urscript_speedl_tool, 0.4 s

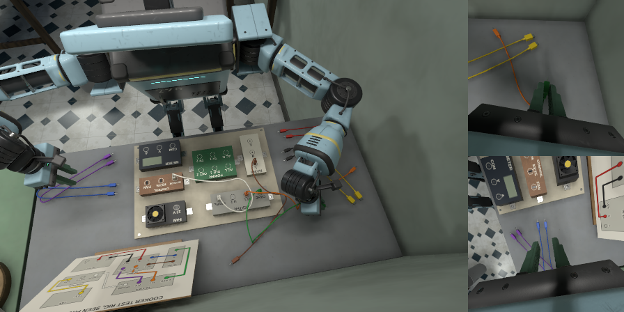R -485 708 244, 18 98 2, 16 0 -99, 25. L 294 826 189, 56 83 -7, -13 0 -99, 11. Base. Camera 932, 0 91 40, 100 0 0

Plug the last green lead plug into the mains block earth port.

speedl(in_tool([0.000, 0.000, 0.000, 0.00, 0.00, 0.00]), a=5) # right
rq_move(196) # right
speedl(in_tool([-0.050, -0.167, -0.144, -0.19, -0.80, 0.45]), a=5) # left
rq_move(255) # left
set_base([0.000, 0.000, 0.000])
